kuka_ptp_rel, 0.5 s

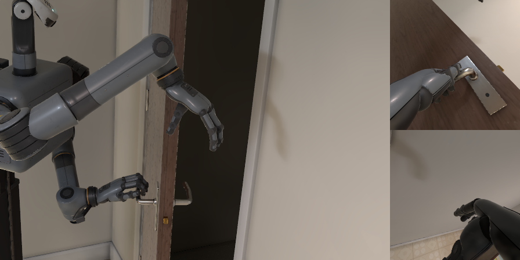R joints 95 63 -53 83 -102 92 -140, 601 -127 1373, 0 0 -100, 100 0 0, 96, tips 17 -13 122, 29 106 123, 6 107 125, -18 107 121. L joints -24 26 -53 106 -107 -81 113, 363 129 980, 82 36 -45, -39 -22 -89, 0, tips 67 -95 80, 27 -81 105, 6 -85 111, -16 -80 106. Torso joints 762. Camera 1020 -1391 2004, -28 86 -42, 94 34 7

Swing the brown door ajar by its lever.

R: PTP_REL {A1 -0.02, A2 -0.13, A3 -0.07, A4 -0.21, A5 -0.06, A6 -0.06, A7 -0.08}
L: PTP_REL {A1 -1.59, A2 0.60, A3 -0.94, A4 6.51, A5 -0.37, A6 0.95, A7 -5.73}
